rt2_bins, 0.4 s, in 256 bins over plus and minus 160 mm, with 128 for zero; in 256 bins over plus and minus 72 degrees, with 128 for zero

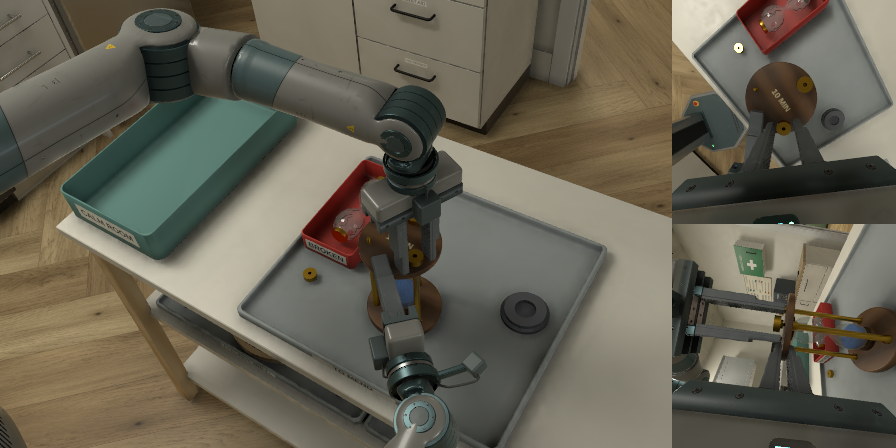R 611 166 184, 37 93 0, -1 0 -100, 10. L 655 139 205, 0 0 -100, 100 -6 0, 35. Base. Camera 309 -376 1015, 27 60 -76, 84 -52 -11

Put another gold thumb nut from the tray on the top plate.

0 128 128 128 128 128 128 255 128 128 128 128 128 214 185 128 128 128
